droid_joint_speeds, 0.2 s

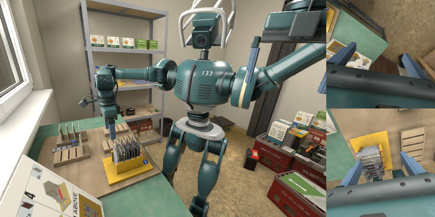R joints 89 50 -88 107 -90 92 81, 442 -208 1025, 0 0 -100, -39 -92 0, 90. L joints -12 134 37 96 136 -101 30, 372 309 1306, 0 0 -100, 0 100 0, 110. Torso joints 451. Base. Camera 755 288 1350, -76 -54 -36, -59 80 5

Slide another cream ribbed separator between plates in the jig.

[-0.03, 0.39, 0.06, -0.48, 0.03, 0.08, -0.87, 0.18, 0.00, -0.01, 0.00, 0.00, 0.00, 0.00, 0.00, 0.00, 0.000, 0.000, 0.000, 0.00]
